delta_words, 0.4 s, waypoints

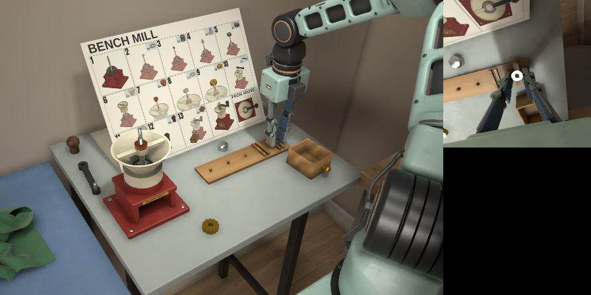R 166 644 874, 1 100 -1, 82 0 57, 24. Base. Camera 679, 3 62 79, 100 -5 0

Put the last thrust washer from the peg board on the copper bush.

R left 7 up 62 near 5 ccw 1 close 2 B500500500
